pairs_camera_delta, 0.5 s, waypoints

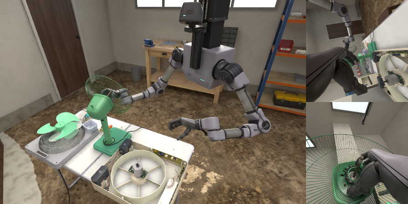R -338 -25 1255, -11 60 -79, -71 -61 -36, 48, tips 15 3 124, 24 90 125, 5 43 74, -11 41 65, -27 38 59. L 130 186 1046, -80 60 -1, 41 53 -74, 75, tips 15 -2 124, 25 -92 125, 5 -92 125, -15 -92 121, -37 -91 108. Base. Camera 1021, -3 -85 -53

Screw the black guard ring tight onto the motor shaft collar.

R: position x=-2 y=-6 z=-2 rotation rx=+18.2 ry=-33.4 rz=+26.3 grip=+1 thumb thumb_x=+0 thumb_y=-1 thumb_z=+0 index index_x=-1 index_y=+1 index_z=+0 middle middle_x=+0 middle_y=+0 middle_z=+0 ring ring_x=+0 ring_y=-1 ring_z=+1 little little_x=+0 little_y=+0 little_z=+0 | L: position x=-1 y=+0 z=+0 rotation rx=+0.0 ry=+0.0 rz=+0.2 grip=+1 thumb thumb_x=+0 thumb_y=+1 thumb_z=+0 index index_x=+0 index_y=+0 index_z=+0 middle middle_x=+0 middle_y=+0 middle_z=+0 ring ring_x=+0 ring_y=+0 ring_z=+0 little little_x=+0 little_y=+0 little_z=+0 | base forward=+0 left=+0 turn_left=+0.0
